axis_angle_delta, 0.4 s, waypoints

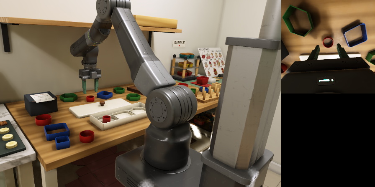R 690 -76 923, -1 0 -100, -1 -100 0, 58. Base. Camera -305 473 1270, 70 -65 -30, -67 -74 6

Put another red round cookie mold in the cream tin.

position: 0.2 0.0 -3.5; rotation: -0.30 -0.94 -0.16 0.2
base: 0.0 0.0 0.0
